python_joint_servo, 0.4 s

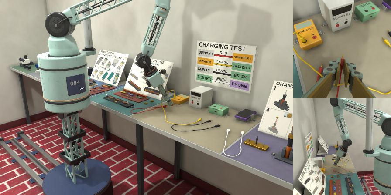R joints -42 64 136 -11 -51 -3, 476 471 67, 26 44 -86, 82 -57 -4, 10. Torso joints 325. Base. Camera 1479 -757 670, -66 67 -34, 71 70 -1
arm.servo_j([-0.738, 1.123, 2.377, -0.189, -0.882, -0.053])
arm.gripper.move(0.010)
torso.move(0.325)
base.move(0.000, 0.000, 0.000)

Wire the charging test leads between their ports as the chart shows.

arm.servo_j([-0.651, 1.090, 2.151, -0.696, -0.617, 0.010])
arm.gripper.move(0.000)
